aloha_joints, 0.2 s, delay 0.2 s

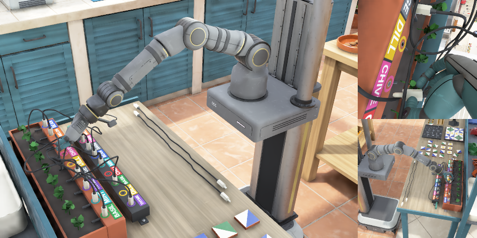R joints 6 59 7 63 -20 0 -50, 752 -40 116, 55 -53 -65, 69 72 -1, 9, tips 14 24 90, 15 55 92, 5 36 63. Torso joints 574. Base. Camera 954 982 841, -44 -72 -54, -85 52 0
[0.113, 1.026, 0.121, 1.102, -0.352, 0.000, -0.870, 0.11, 0.014, 0.024, 0.090, 0.015, 0.055, 0.092, 0.005, 0.036, 0.063, 0.574, 0.000, 0.000, 0.000]

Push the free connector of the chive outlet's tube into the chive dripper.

[-0.002, 1.021, -0.062, 1.151, -0.286, -0.119, -0.843, 0.12, 0.015, 0.024, 0.091, 0.014, 0.054, 0.092, 0.005, 0.036, 0.063, 0.574, 0.000, 0.000, 0.000]
